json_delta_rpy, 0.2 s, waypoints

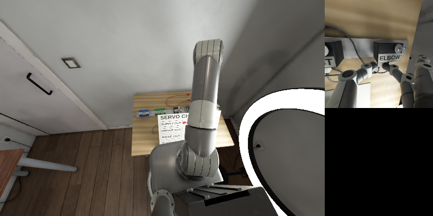R 451 -341 39, 0 -30 -96, -9 -95 29, 13, tips 0 -18 175, 30 107 171, 0 19 178, -30 95 176. Base. Camera 8 143 940, 52 -10 -85, -19 -98 0

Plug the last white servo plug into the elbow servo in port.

{"arm": {"position": {"x": -1.0, "y": 2.7, "z": 11.4}, "grip": 0.08, "thumb": {"thumb_x": 0.0, "thumb_y": -1.1, "thumb_z": -0.1}, "index": {"index_x": 0.0, "index_y": 0.2, "index_z": -0.1}, "middle": {"middle_x": 0.0, "middle_y": -0.4, "middle_z": -0.9}, "ring": {"ring_x": 0.0, "ring_y": 0.5, "ring_z": -0.2}}}
